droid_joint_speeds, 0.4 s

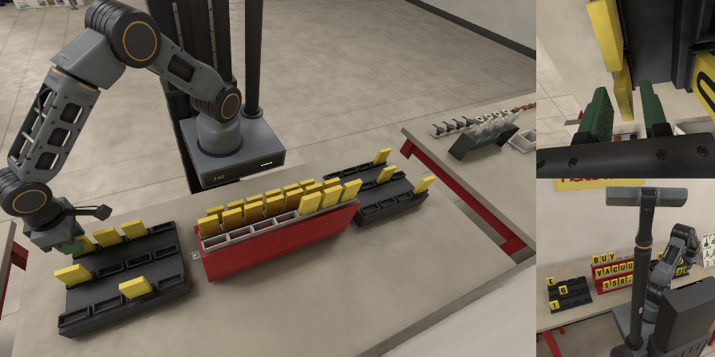R joints 61 35 95 0 50 -149, 296 -432 75, 0 0 -100, 100 -3 0, 32. Torso joints 473. Base. Camera 730 -173 658, -57 32 -76, 42 91 6

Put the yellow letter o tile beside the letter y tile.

[0.00, 0.02, 0.01, -0.01, -0.04, 0.00, 0.87, 0.000, 0.000, 0.000, 0.000]
